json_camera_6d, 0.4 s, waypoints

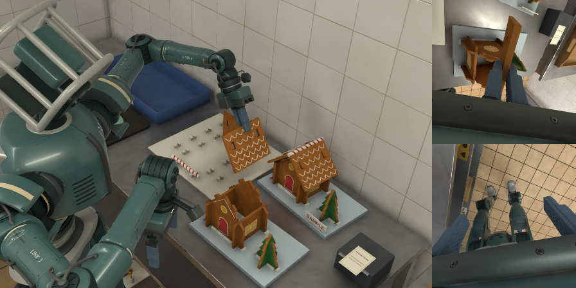R -118 220 1173, -2 79 61, -26 59 -77, 110. L 86 -49 1559, 33 92 22, 59 -2 -81, 8. Base. Camera 2061, 2 -79 -61
{"right": {"position": [-0.118, 0.220, 1.173], "rotation": [0.966, 0.174, -0.191, -0.258, 0.585, -0.769], "gripper": 0.110}, "left": {"position": [0.086, -0.049, 1.559], "rotation": [0.737, -0.395, 0.549, 0.592, -0.017, -0.806], "gripper": 0.008}, "base": [0.000, 0.000, 0.000]}

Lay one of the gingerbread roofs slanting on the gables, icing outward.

{"right": {"position": [-0.118, 0.220, 1.172], "rotation": [0.966, 0.174, -0.191, -0.258, 0.586, -0.768], "gripper": 0.110}, "left": {"position": [0.115, 0.034, 1.489], "rotation": [0.737, -0.392, 0.551, 0.526, -0.180, -0.832], "gripper": 0.008}, "base": [0.000, 0.000, 0.000]}
